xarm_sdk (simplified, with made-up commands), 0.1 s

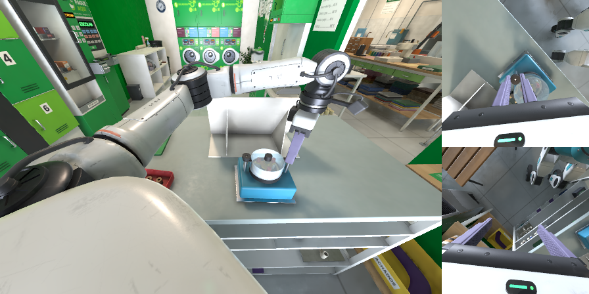R 397 -333 1138, 0 0 -100, 0 100 0, 128. L 533 171 1002, 0 0 -100, -98 -20 0, 26. Base. Head 48 39. Camera 127 63 1325, 52 58 -63, 74 -67 0
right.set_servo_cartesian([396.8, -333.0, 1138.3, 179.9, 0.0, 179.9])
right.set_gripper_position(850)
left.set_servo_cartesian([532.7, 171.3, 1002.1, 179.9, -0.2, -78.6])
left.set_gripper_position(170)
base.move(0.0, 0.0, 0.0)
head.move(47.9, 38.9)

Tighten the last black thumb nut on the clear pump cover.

right.set_servo_cartesian([396.8, -332.7, 1138.4, 179.9, 0.0, 179.9])
left.set_servo_cartesian([532.9, 172.7, 1002.1, 179.9, -0.2, -90.8])
left.set_gripper_position(105)
